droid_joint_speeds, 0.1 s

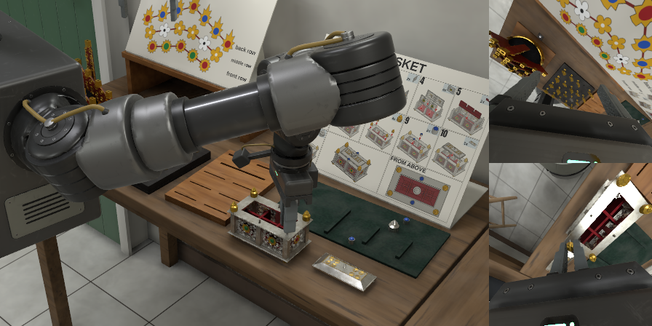R joints 117 43 -124 128 -67 7 -163, 426 -302 92, 0 0 -100, 45 89 0, 12. L joints 143 27 -143 96 -62 43 -173, 536 318 287, 0 0 -100, 64 -77 0, 110. Torso joints 621. Base. Camera -223 -975 788, 54 66 -52, 78 -63 1

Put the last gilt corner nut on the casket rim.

[-0.05, 0.00, -0.01, -0.02, 0.02, -0.05, -0.02, 1.00, 0.00, 0.00, 0.00, 0.00, 0.00, 0.00, 0.00, 0.00, 0.000, 0.000, 0.000, 0.00]
